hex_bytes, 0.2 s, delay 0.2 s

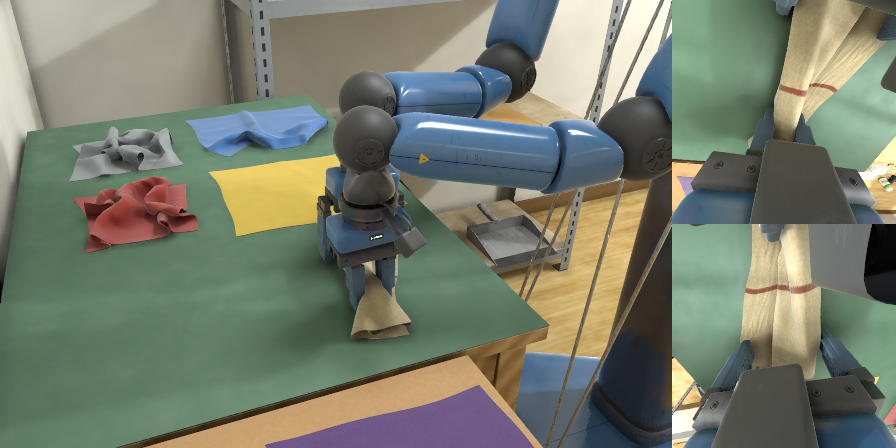R 26 495 785, -5 100 -2, -94 -5 -33, 92. L 38 495 658, 4 100 2, 94 -4 33, 28. Base. Camera 1312, -1 50 86, 100 2 0

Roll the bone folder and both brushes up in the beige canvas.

7FC80A7597DA7F1803027800800800800800800C36800800800
